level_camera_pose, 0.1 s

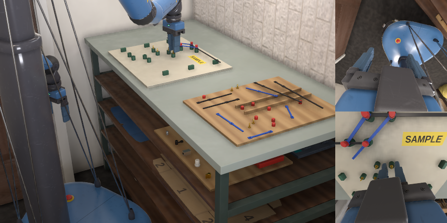R 4 680 1892, 0 100 0, 59 0 -81, 22. L -486 880 1685, 0 100 0, 79 0 -62, 94. Base. Camera 1508, -2 46 89, 100 4 0
R501670723500600500559500419022 L378720671500600500579500438094 B500500500

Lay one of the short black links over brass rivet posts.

R501667721
